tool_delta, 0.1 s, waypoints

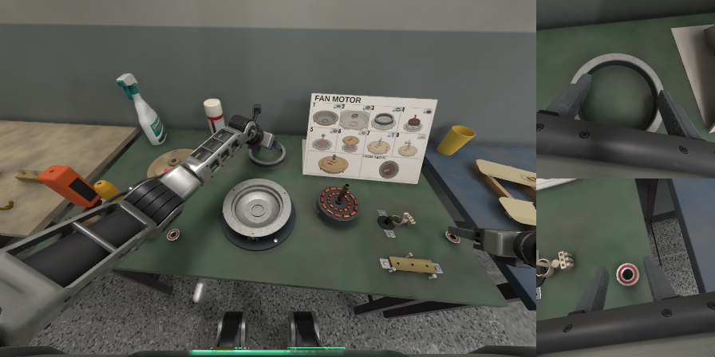R 521 446 206, 6 78 62, 100 0 -9, 46. L -2 428 558, 34 72 61, 87 0 -49, 86. Base. Head 0 49. Camera 496, 0 75 66, 100 0 0

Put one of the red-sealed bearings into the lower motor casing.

R486498520500500500500 L500499499 B500500500 E500499
